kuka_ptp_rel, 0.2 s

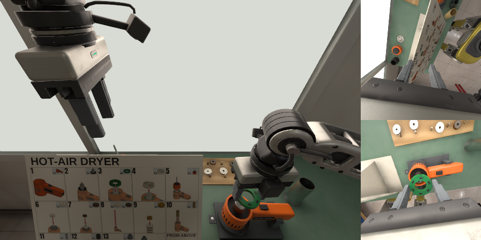R joints 70 42 -74 127 -100 101 70, 328 -127 989, -1 0 -100, 21 -98 0, 56. L joints 125 52 -87 123 -55 103 -1, 300 180 1205, 0 0 -100, -97 -24 0, 42. Torso joints 471. Base. Head 9 37. Camera 126 15 1358, 78 13 -61, 16 -99 0

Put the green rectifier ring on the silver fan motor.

R: PTP_REL {A1 -0.34, A2 -1.38, A3 -0.68, A4 -0.56, A5 -0.90, A6 -0.18, A7 0.77}
R: GRIP(53.1)
L: PTP_REL {A1 -0.03, A2 0.12, A3 -0.01, A4 0.03, A5 -0.03, A6 0.01, A7 -0.08}
